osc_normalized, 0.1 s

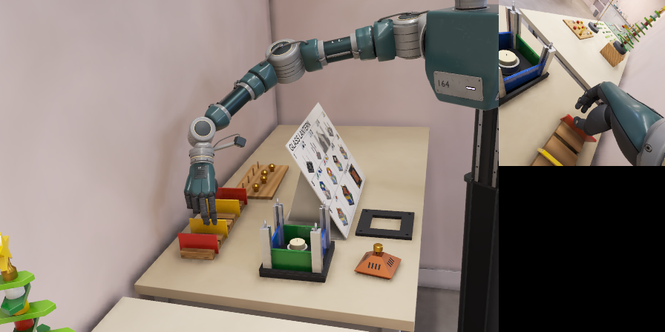R 637 -292 114, -1 1 -100, 56 83 1, 14, tips 15 32 124, 24 61 126, 6 61 126, -10 40 66, -21 39 60. Base. Camera 1127 817 714, -45 -82 -36, -85 51 -9

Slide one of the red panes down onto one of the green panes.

[0.043, -0.042, -0.034, -0.001, 0.001, -0.066, 0.70, 0.000, 0.000, 0.000, 0.000, 0.000, 0.000, 0.000, 0.000, 0.000, 0.000, 0.000, 0.000, 0.000, 0.000, 0.000, 0.000, 0.000, 0.000]
